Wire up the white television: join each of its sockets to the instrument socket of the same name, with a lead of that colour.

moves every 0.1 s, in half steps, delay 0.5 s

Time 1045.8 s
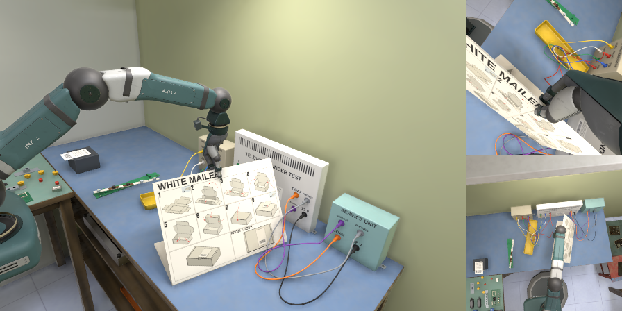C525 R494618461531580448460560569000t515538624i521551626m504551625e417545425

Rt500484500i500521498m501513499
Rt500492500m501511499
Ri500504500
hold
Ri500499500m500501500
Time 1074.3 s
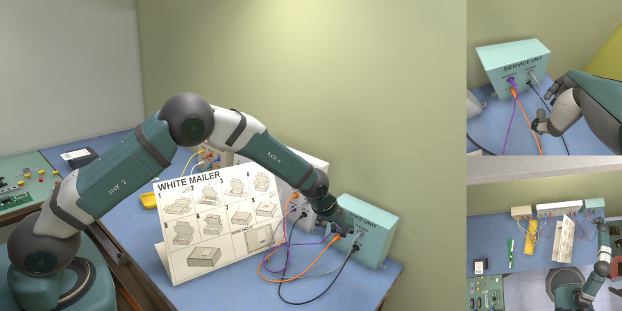C525 R578640425493591540596516480013t517527606i517566608m506544575e481545380

R499498502
hold
hold
R484484488t499494500i499506500
R468468472t498486505i498517508
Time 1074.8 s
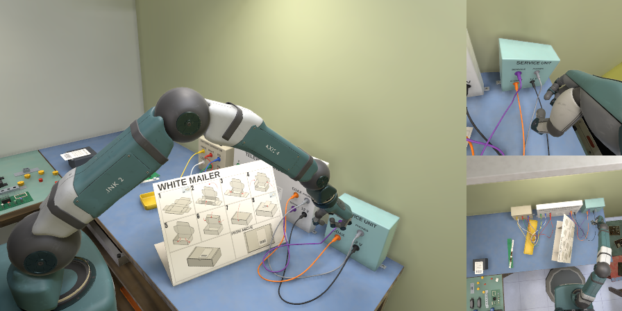C525 R576637424489596525599511499013t517527606i517566608m506544575e480543380

R457454464498502499500t499483514i498524518
R454452461t499482516
R457456464t500487511i500508507
R464462469t500493505
R478478483499500502500t501498501
R492494494t500499501
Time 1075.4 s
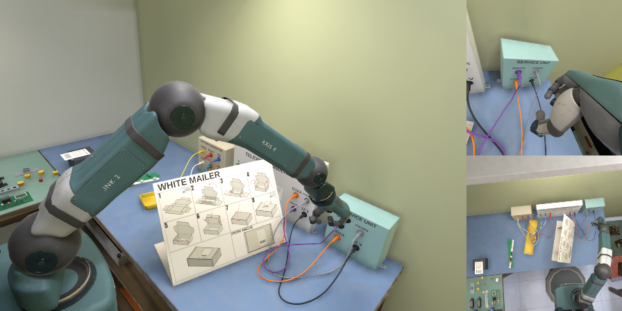C525 R571632421490596525599511499028t516518610i516578614m506544575e473536377

Rt499499500
hold
hold
hold
hold
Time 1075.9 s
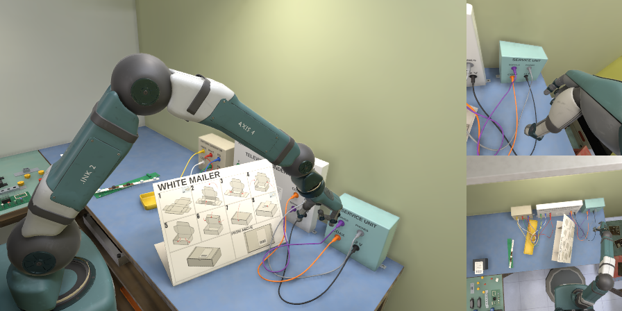C525 R562623413490597524599511498050t516503624i515591625m506544575e465528373

hold
hold
hold
hold
hold
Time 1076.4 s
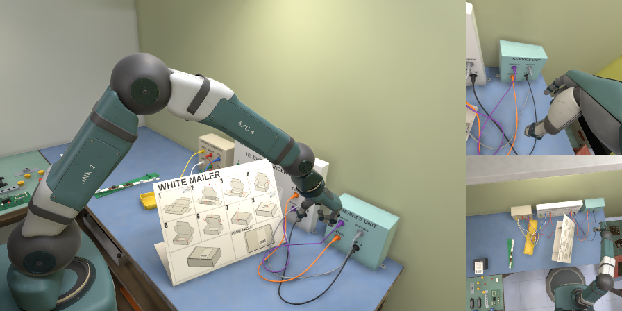C525 R562623413490597524599511498051t515502624i515591625m506544575e465529373

hold
hold
hold
hold
hold
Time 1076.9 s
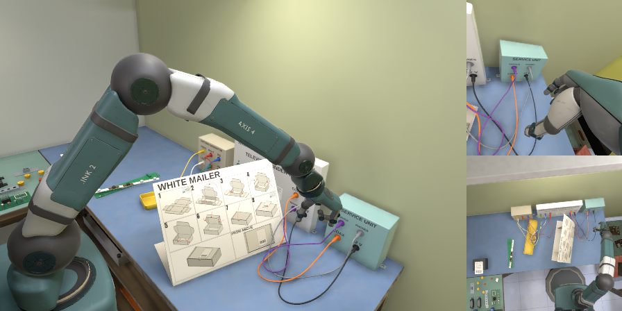C525 R562623413490597524599511498051t515502624i515591625m506544575e465529373

done
